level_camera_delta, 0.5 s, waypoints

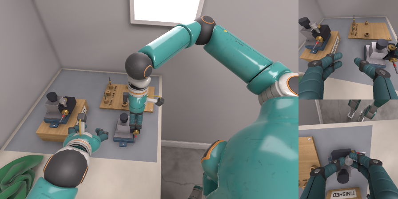R -23 484 342, -3 100 -5, -7 -5 -100, 9, tips 0 -15 144, 12 10 146, -12 12 146. L -173 466 286, -14 64 75, 99 14 7, 28, tips 0 23 145, 12 -22 146, -12 -22 146. Base. Camera 587, 3 73 68, 100 -4 0

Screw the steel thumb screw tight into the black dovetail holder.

R502500500496604501491t500520490i500483492m500480491 L500500500500500500501t500500500i500499500m500500500
